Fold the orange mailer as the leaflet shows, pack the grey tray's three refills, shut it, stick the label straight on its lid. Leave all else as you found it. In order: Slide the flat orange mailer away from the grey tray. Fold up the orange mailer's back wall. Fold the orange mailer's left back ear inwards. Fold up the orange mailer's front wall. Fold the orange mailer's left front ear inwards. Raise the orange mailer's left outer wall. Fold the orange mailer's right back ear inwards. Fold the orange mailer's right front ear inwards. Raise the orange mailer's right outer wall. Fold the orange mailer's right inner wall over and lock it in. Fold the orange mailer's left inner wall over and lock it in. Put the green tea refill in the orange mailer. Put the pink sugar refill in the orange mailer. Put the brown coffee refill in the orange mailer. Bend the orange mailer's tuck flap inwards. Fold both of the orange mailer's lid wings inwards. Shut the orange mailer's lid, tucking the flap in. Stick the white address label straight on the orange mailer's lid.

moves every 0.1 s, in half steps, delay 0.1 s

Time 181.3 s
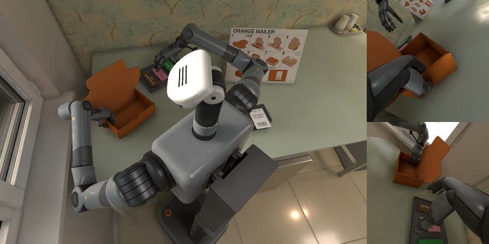C557 R478698464487599496405486471096t517488622i529606624m506607625r482607621e581672430 L407729391500600500426500433003t518462622i525441624m506442624r487443619e415700296

hold
hold
hold
hold
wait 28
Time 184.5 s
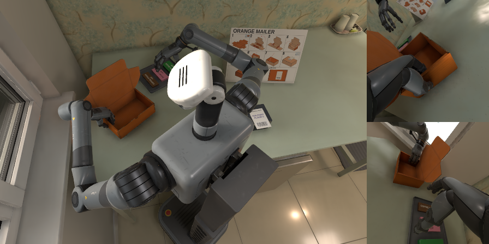C557 R478698464487599496405486471096t517488622i529606624m506607625r482607621e581672430 L407729391500600500426500433003t517462622i525442624m506442624r487443619e415700296

hold
hold
hold
hold
hold
hold
Lt504474488i498520491
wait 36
Lt503474488m500508497
hold
hold
hold
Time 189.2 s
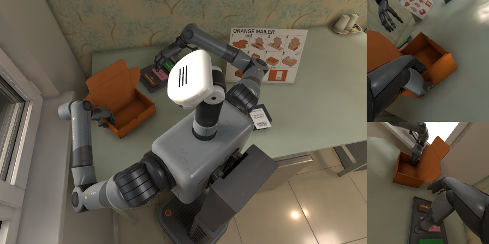C557 R478698464487599496405486471096t517488622i529606624m506607625r482607621e581672430 L407729391500600500426500433003t517462622i525442624m506442624r487443619e415700296

hold
hold
hold
hold
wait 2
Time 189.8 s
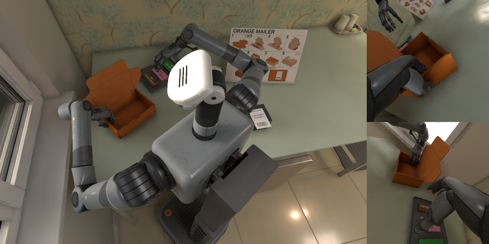C557 R478698464487599496405486471096t517488622i529606624m506607625r482607621e581672430 L407729391500600500426500433003t517462622i525442624m506442624r486443619e415700296

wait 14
Lt505474488m500508496
hold
hold
hold
hold
hold
hold
R503514537501490496500t499511502i500496501m500496500r500496500
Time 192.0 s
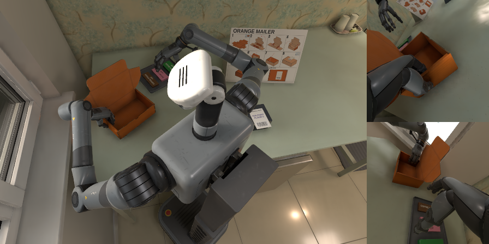C557 R478698464487599496405486471096t517488622i529606624m506607625r482607621e581672430 L407729391500600500426500433003t517462622i525442624m506442624r486443619e415700296

R509530573504480493500t499516502i499491501m500490500r501490500
R510538590504476493500t500517502i499488501m500488500r501488500
R507540590504476490500t500506500i499490499m500488500r501489500
R507540588504476490500t500505500i499491499m500489500r501489500
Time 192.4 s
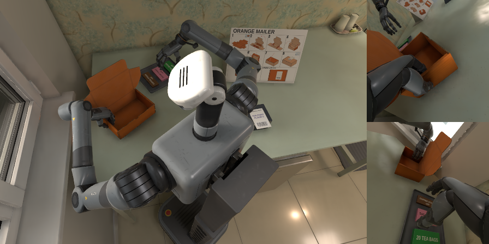C557 R480705479492600496410491458076t517503624i528594625m506597625r483596621e566673436 L407729392500600500426500433003t517462622i525442624m506442624r486443619e415700296

R505542581506476491500t500510500i500497500m500497500r501494500
R504544568506480491500t500502500i500498500m500499500r500499500
R498544557506484494500t500503500i500497500m500499500r500499500
R496540544506488494500t500497500i500498500m500497500
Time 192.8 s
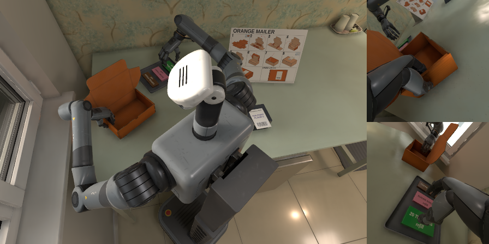C557 R481714495498600498417497444065t517509624i527589625m506591625r484589621e545668440 L407729391500600500426500433003t517462622i525442624m506442624r486443619e415700296

R497524525m500497500r500498500
hold
hold
hold
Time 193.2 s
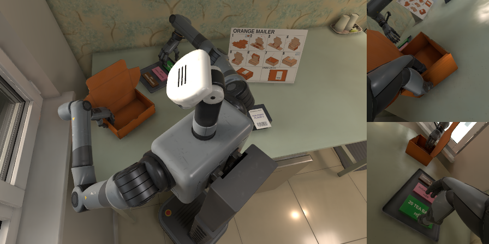C557 R480718500500600500420500440064t517507624i527587625m506588625r484588621e537666440 L406730391500600500426500433003t517462622i525442624m506442624r486443619e415700296

R503500500500500500500
R500504500
R497518500
R500532500
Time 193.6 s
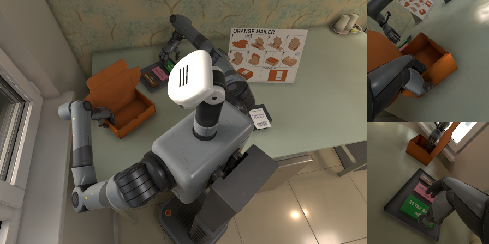C557 R480719500500600500420500440064t517507624i527587625m506588625r484588621e536666439 L407729391500600500426500433003t517462622i525442624m506442624r487443619e415700296

R500540500
R501538501
R500534500
R500530500
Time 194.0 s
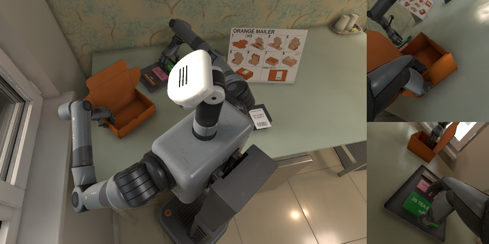C557 R480727501500600500420500440064t517507624i527587625m506588625r484588621e531667438 L407729391500600500426500433003t517462622i525442624m506442624r487443619e415700296

R500528500e457486489
R501524496e455482492
R501514496e473488493
hold
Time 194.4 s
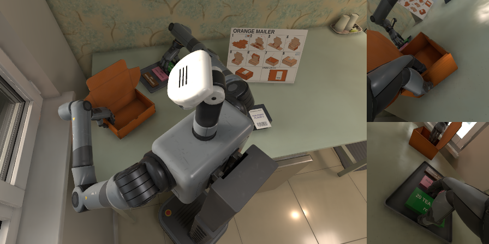C557 R480732500499600500420499441064t517507624i527587625m506587625r484588621e523664437 L407729392500600500426500433003t517462622i525442624m506442624r486443619e415700296

hold
Rt500502500i500497500m500497500r500497500
Rt500504500i500495500m500495500r500495500
hold
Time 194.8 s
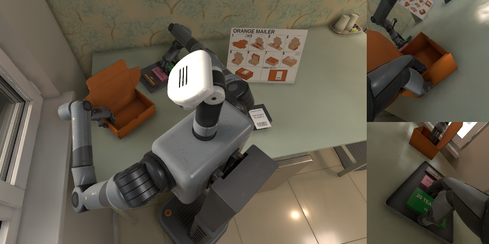C557 R480732500499600500420499440062t517508624i527586625m506586625r484586621e523664437 L407729391500600500426500433003t517462622i525442624m506442624r487443619e415700296

Rt500504500i500495500m500495500r500495500
Ri500495500m500495500r500495500
Rt500499500i500499500m500495500r500495500
Rt500501500m500501500r500500499
Rt500506500i500498500m500501500r500500499
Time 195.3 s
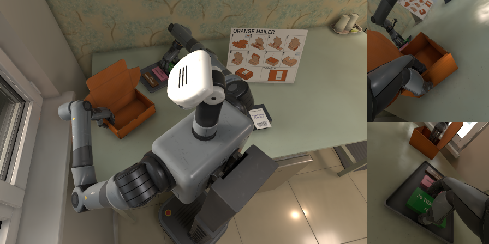C557 R480733500500600500420500440056t517508624i527581625m506580625r484580621e523664437 L407729391500600500426500433003t517462622i525442624m506442624r487443619e415700296

Rt500510500i500496500m500500499
Rm500499500
Ri500495500m500498500
Rm500497500
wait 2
R500498500
R499492501
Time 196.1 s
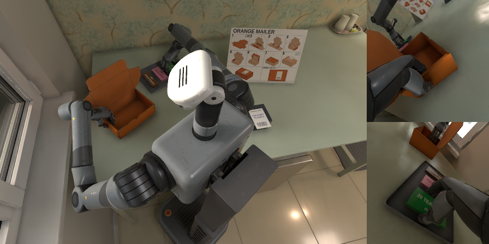C557 R480732500500600500420500440054t517511624i527581625m506581624r484581620e523664437 L407729391500600500426500433003t517462622i525442624m506442624r487443619e415700296

R499484504e517504503
R497472503e554520508
R499464499
R500458494
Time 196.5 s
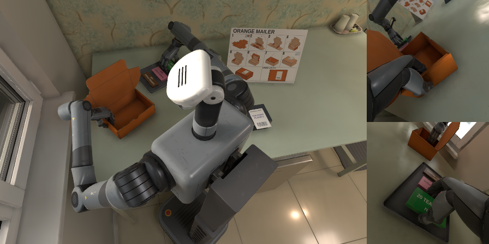C557 R480727500500600500420500440054t517511624i527581625m506581624r484581620e531667438 L407729391500600500426500433003t517462622i525442624m506442624r487443619e415700296

R497456494
R496468496
R497486497
hold
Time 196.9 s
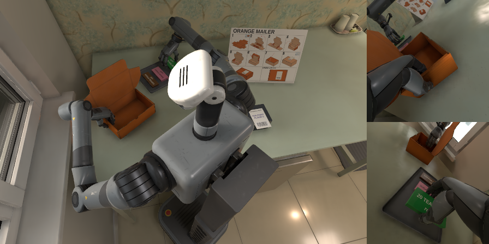C557 R479721500500600500420500440054t517511624i527581625m506581624r484581620e536667439 L407729391500600500426500433003t517462622i525442624m506442624r486443619e415700296

hold
hold
hold
hold
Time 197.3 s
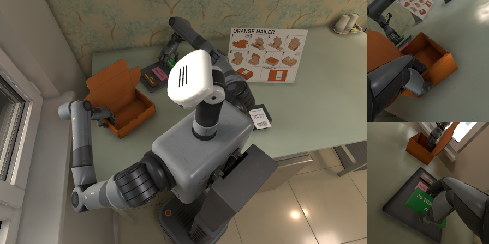C557 R480721500500600500420500440054t517511624i527581625m506581624r484581620e536667439 L407729391500600500426500433003t517462622i525442624m506442624r487443619e415700296

R499496499
hold
hold
R501498496
R501486473500498500500 Li498520490r500501500
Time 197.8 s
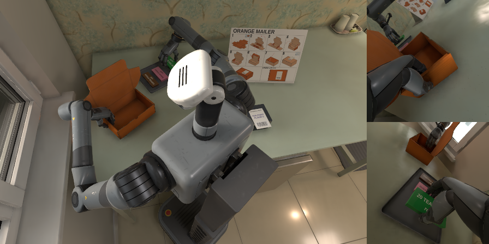C557 R479720499500600500420500440054t517511624i527581625m506581624r484581620e537667439 L407729391500600500426500433003t517462622i525442624m506442624r487443619e415700296

R502472449500496500500
R505466432500496500500
R499466415499496501500
R489472403499494501500
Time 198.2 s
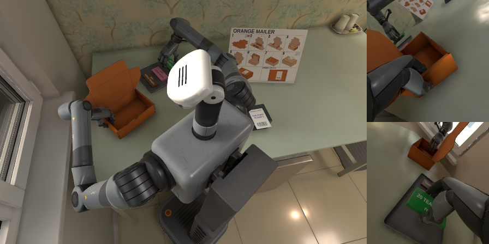C557 R480715488500600500421500438054t517511624i527581625m506581624r484581620e554673438 L407729392500600500426500433003t517462622i524442624m506443624r486443620e415700296

R478480397500494500500
R472486397499494499500e539510488
R469488397497492500500e530508490
R469490397499492501500e520510491
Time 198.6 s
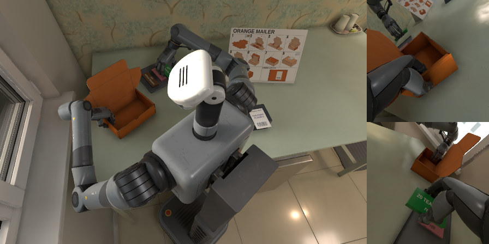C557 R475711466500600501424501435054t517511624i527581625m506581624r484581620e564676435 L407729391500600500426500433003t517462622i524442624m506442624r486443620e415700296

R465492399499494501500e510512493
R458494403499494501500
R444496412499494501500
R433498417500494500500t501508499m500498500r500500501
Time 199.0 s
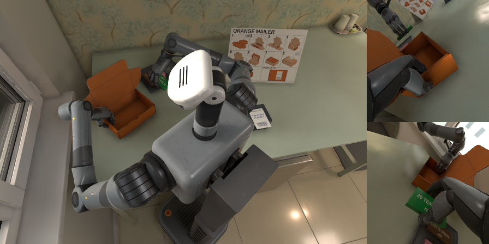C557 R468710445500600500427500431054t517511624i527581625m506581624r484581620e563679434 L407729391500600500426500433003t517462622i524442624m506442624r486443620e415700296

R424500423500494500500
R420502427499494501500
R419500429499494501500
R421504429500496500500
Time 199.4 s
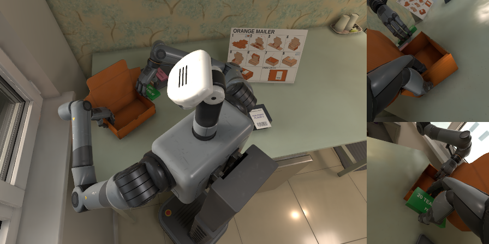C557 R451710428500600500431500428054t517511624i527581625m506581625r484582621e549682434 L407729391500600500426500433003t517462622i524442624m506442624r486443620e414700296

R426518433
R433538443
R453568462
R476586482
